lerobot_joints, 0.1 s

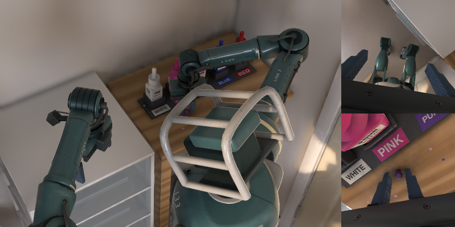R joints 19 105 -25 129 -82 78 -94, 301 -392 25, 0 -1 -100, -81 -59 1, 26. L joints 137 24 -97 98 -46 97 -106, 348 58 274, 0 0 -100, 0 -100 0, 110. Torso joints 266. Base. Camera -120 653 1336, 27 -59 -77, -89 -45 3
{"right_j1.pos": 19.2, "right_j2.pos": 105.3, "right_j3.pos": -24.7, "right_j4.pos": 128.9, "right_j5.pos": -81.9, "right_j6.pos": 77.8, "right_j7.pos": -93.7, "right_grip.pos": 24, "left_j1.pos": 136.9, "left_j2.pos": 24.2, "left_j3.pos": -97.0, "left_j4.pos": 97.7, "left_j5.pos": -46.0, "left_j6.pos": 97.0, "left_j7.pos": -106.4, "left_grip.pos": 100, "t1.pos": 265.8, "forward.pos": 0.0, "left.pos": 0.0, "turn_left.pos": 0.0}

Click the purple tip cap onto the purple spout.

{"right_j1.pos": 18.6, "right_j2.pos": 104.9, "right_j3.pos": -25.8, "right_j4.pos": 129.1, "right_j5.pos": -83.4, "right_j6.pos": 76.5, "right_j7.pos": -93.4, "right_grip.pos": 24, "left_j1.pos": 136.9, "left_j2.pos": 24.2, "left_j3.pos": -97.0, "left_j4.pos": 97.8, "left_j5.pos": -46.1, "left_j6.pos": 97.0, "left_j7.pos": -106.4, "left_grip.pos": 100, "t1.pos": 265.8, "forward.pos": 0.1, "left.pos": 0.0, "turn_left.pos": 0.0}
